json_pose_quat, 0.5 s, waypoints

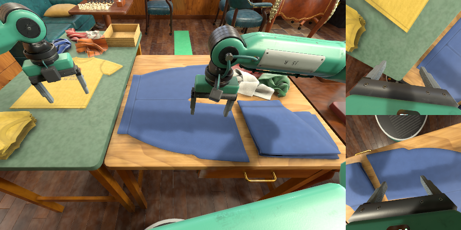R 447 -203 928, 0 0 -100, 29 96 0, 95. L 588 232 960, 0 0 -100, 22 -97 0, 95. Base. Head -12 48. Camera 132 -17 1298, 65 -14 -75, -21 -98 0
{"right": {"position": [0.447, -0.203, 0.928], "rotation": [0.001, -0.148, -0.989, 0.000], "gripper": 0.095}, "left": {"position": [0.588, 0.232, 0.960], "rotation": [0.000, 0.994, 0.112, 0.000], "gripper": 0.095}, "base": [0.000, 0.000, 0.000], "head": [-0.211, 0.839]}

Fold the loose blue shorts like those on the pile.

{"right": {"position": [0.425, -0.228, 0.908], "rotation": [0.002, -0.313, -0.950, 0.000], "gripper": 0.087}, "left": {"position": [0.583, 0.203, 0.935], "rotation": [-0.001, 0.972, 0.237, 0.000], "gripper": 0.086}}
